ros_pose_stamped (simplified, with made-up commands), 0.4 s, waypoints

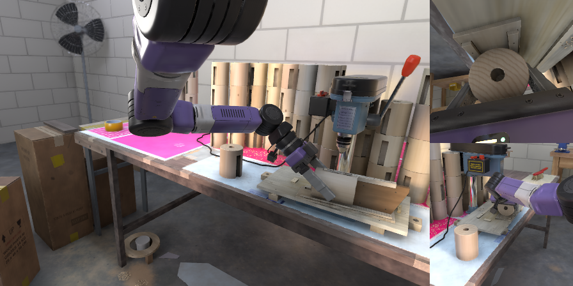R 769 174 36, 45 -62 -64, 81 59 0, 82. Camera 199 -305 370, 39 87 -30, 92 -40 2
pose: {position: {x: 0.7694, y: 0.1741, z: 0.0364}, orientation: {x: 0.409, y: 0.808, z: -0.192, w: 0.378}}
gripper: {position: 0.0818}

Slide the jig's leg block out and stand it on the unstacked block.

pose: {position: {x: 0.7065, y: 0.2638, z: 0.0484}, orientation: {x: 0.424, y: 0.815, z: -0.175, w: 0.355}}
gripper: {position: 0.0715}
